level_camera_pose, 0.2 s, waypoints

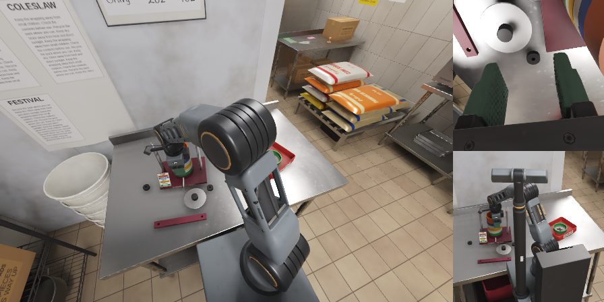R -187 548 404, -1 100 0, -16 0 99, 46. Base. Head -18 48. Camera 747, 0 75 67, 100 0 0
R453637351499600500484500599046 B500500500 E500500

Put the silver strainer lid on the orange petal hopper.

R460657343499600500484500599046 B501500500 E501500
